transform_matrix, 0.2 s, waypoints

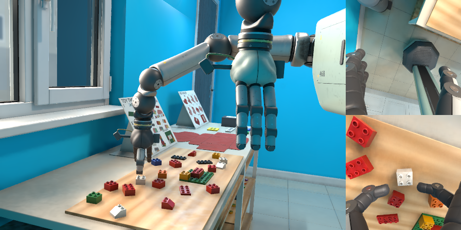R 656 -153 53, 1 -1 -100, 9 -100 1, 44, tips 0 -32 129, 23 102 130, 0 30 130, -23 102 129. L 394 291 279, 0 0 -100, 0 -100 0, 126, tips 0 76 145, 23 -74 147, 0 -74 147, -23 -74 147. Base. Camera 501 863 373, 5 -99 -12, -100 -6 5
right matrix: 0.996 0.086 0.010 0.656 0.086 -0.996 -0.005 -0.153 0.009 0.006 -1.000 0.053; gripper: 0.044; thumb: 0.000 -0.032 0.129; index: 0.023 0.102 0.130; middle: 0.000 0.030 0.130; ring: -0.023 0.102 0.129
left matrix: 1.000 0.000 -0.002 0.394 0.000 -1.000 0.000 0.291 -0.002 0.000 -1.000 0.279; gripper: 0.126; thumb: 0.000 0.076 0.145; index: 0.023 -0.074 0.147; middle: 0.000 -0.074 0.147; ring: -0.023 -0.074 0.147
base: 0.000 0.000 0.000

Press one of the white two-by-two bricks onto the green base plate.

right matrix: 0.996 0.086 0.012 0.657 0.086 -0.996 -0.004 -0.153 0.011 0.005 -1.000 0.024; gripper: 0.031; thumb: 0.000 -0.025 0.129; middle: 0.000 0.023 0.131
left matrix: 1.000 0.000 -0.001 0.395 0.000 -1.000 0.001 0.290 -0.001 -0.001 -1.000 0.279
